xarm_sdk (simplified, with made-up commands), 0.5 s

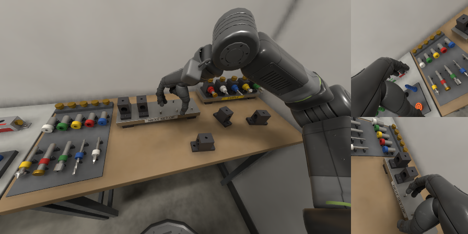R 486 -98 119, 0 0 -100, 76 65 0, 58, tips 15 11 125, 24 83 125, 6 83 125, -10 40 66, -21 39 59. L 386 325 212, 0 0 -100, -100 0 0, 96, tips 15 12 123, 21 -106 124, 4 -106 125, -13 -107 122, -28 -104 102. Base. Head -15 31. Camera 217 -22 362, 66 -22 -72, -24 -97 7
right.set_servo_cartesian([485.8, -98.0, 119.4, 179.9, 0.1, 130.4])
right.set_gripper_position(512)
right.move_thumb(14.5, 10.5, 124.6)
right.move_index(24.1, 83.2, 125.4)
right.move_middle(6.5, 83.4, 125.0)
right.move_ring(-9.8, 40.5, 66.2)
right.move_little(-21.5, 39.3, 59.4)
left.set_servo_cartesian([386.3, 325.1, 212.1, 179.8, -0.2, -90.0])
left.set_gripper_position(850)
left.move_thumb(15.0, 12.0, 123.1)
left.move_index(21.1, -105.7, 124.2)
left.move_middle(4.0, -106.2, 125.3)
left.move_ring(-12.5, -106.9, 121.5)
left.move_little(-28.1, -104.4, 102.2)
base.move(0.0, 0.0, 0.0)
head.move(-14.7, 30.9)

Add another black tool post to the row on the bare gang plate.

right.set_servo_cartesian([441.2, -142.4, 119.6, 179.9, 0.0, 151.2])
right.set_gripper_position(511)
right.move_thumb(14.6, 10.3, 124.6)
right.move_index(24.0, 82.6, 125.4)
right.move_middle(6.8, 83.0, 125.0)
right.move_ring(-9.9, 40.4, 65.9)
right.move_little(-21.3, 39.4, 59.4)
left.set_servo_cartesian([386.2, 325.0, 212.2, 179.8, -0.1, -90.0])
base.move(0.0, 0.1, 0.0)
